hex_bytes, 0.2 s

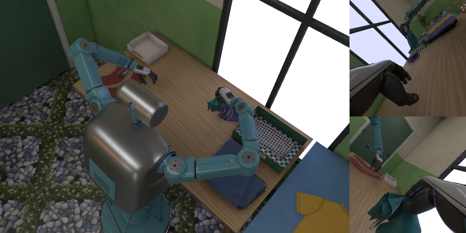R 270 1296 1044, -22 86 47, -37 -52 77, 0, tips 16 44 122, 21 58 125, 4 58 124. L -111 1416 1249, 34 94 -4, -93 34 12, 40, tips 15 -19 124, 21 -74 126, 4 -74 125. Base. Camera 1538, 2 82 58, 100 -3 0

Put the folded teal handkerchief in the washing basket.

6C070B7707C274B901FFF800800800800800800800800800800800800800800800952800800800800800800800800800800800800
